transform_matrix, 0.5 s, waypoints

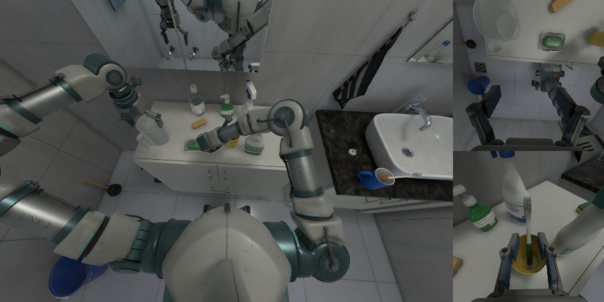R 525 -28 983, 65 -54 -54, -65 -76 0, 34. L 417 309 1160, 0 0 -100, 0 -100 0, 96. Base. Camera 81 5 1624, 45 1 -89, 2 -100 0
right matrix: 0.410 -0.645 0.645 0.525 -0.349 -0.764 -0.543 -0.028 0.843 -0.003 -0.538 0.983; gripper: 0.034
left matrix: 1.000 0.001 -0.001 0.417 0.001 -1.000 -0.002 0.309 -0.001 0.002 -1.000 1.160; gripper: 0.096
base: 0.000 0.000 0.000

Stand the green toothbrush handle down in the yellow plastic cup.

right matrix: 0.410 -0.645 0.645 0.490 -0.349 -0.764 -0.543 0.001 0.843 -0.002 -0.538 1.013; gripper: 0.036
left matrix: 1.000 0.001 -0.001 0.418 0.001 -1.000 -0.002 0.309 -0.001 0.002 -1.000 1.160
